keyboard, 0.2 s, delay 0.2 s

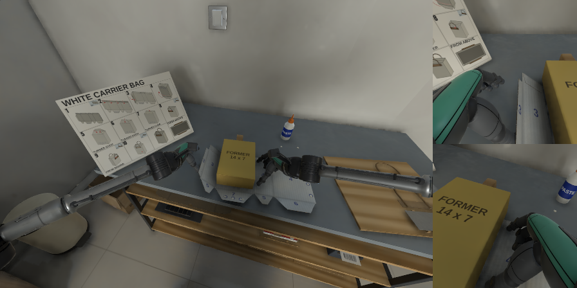R 168 513 401, -47 88 9, 17 -1 99, 67, tips 15 -10 123, 15 102 125, 6 43 74, -10 40 67, -22 39 60. L -70 484 433, 51 83 23, 25 12 -96, 96, tips 15 12 123, 21 -106 124, 4 -107 125, -13 -107 121, -28 -104 102. Base. Head 0 34. Camera 526, 0 68 74, 100 0 0

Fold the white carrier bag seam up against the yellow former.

R> x14 L> d21 r2 s1 k1 e6 j2 thumb 1 -1 0
